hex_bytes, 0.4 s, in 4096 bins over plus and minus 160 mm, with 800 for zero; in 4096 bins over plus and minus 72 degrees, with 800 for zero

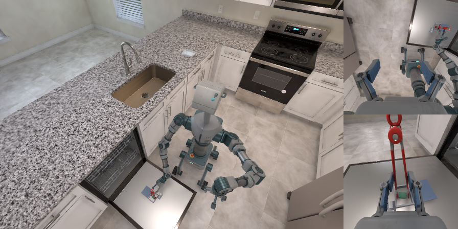R -192 1740 447, -64 34 -69, -74 0 68, 34. L 264 1112 267, 0 100 0, -88 0 47, 96. Base. Camera 2086, 0 76 65, 100 0 0

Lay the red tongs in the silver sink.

8CE7FC7B0800800800A6B800800800800800800000800800800
